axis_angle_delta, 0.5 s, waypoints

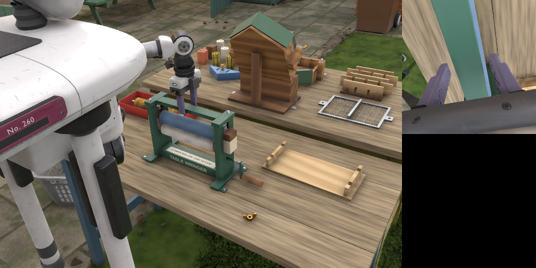R 699 82 1021, 0 0 -100, 100 -5 0, 56. Base. Camera -217 -623 1636, 69 49 -53, 55 -83 -6

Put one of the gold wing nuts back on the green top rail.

position: -0.4 2.0 2.4; rotation: 0.03 0.01 1.00 0.7; gripper: 3.3
base: 0.0 0.0 0.0
